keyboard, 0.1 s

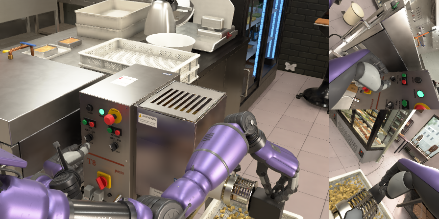R 448 911 1230, 6 100 4, 100 -5 -4, 0, tips 27 67 217, 37 91 218, 6 94 219, -22 89 213, -48 92 191. L -291 825 1333, 37 0 93, 81 -50 -32, 30, tips 27 -54 218, 37 -110 220, 7 -110 220, -22 -111 213, -48 -115 191. Camera 1763, 2 43 90, 100 -4 0

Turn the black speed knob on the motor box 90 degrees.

R> z5 thumb 0 -2 0 index 0 1 0 middle 0 2 0 ring 0 2 0 little 0 2 0
